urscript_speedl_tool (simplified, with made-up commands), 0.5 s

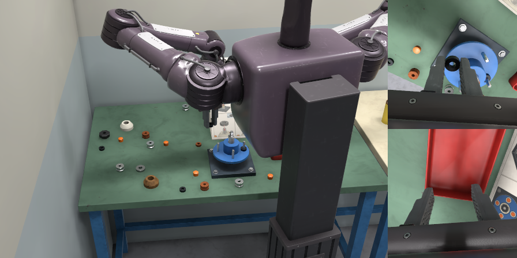R 357 935 1387, 0 100 0, -34 0 94, 51. L 38 889 1341, 0 100 1, 85 0 53, 20. Base. Camera 1047, -1 56 83, 100 2 0

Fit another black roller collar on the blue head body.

right: speedl(in_tool([-0.002, -0.001, 0.000, 0.00, 0.00, 0.00]), a=5)
right: rq_move(137)
left: speedl(in_tool([-0.170, 0.050, -0.005, 0.00, 0.00, 0.54]), a=5)
left: rq_move(222)
set_base([0.000, 0.000, 0.000])
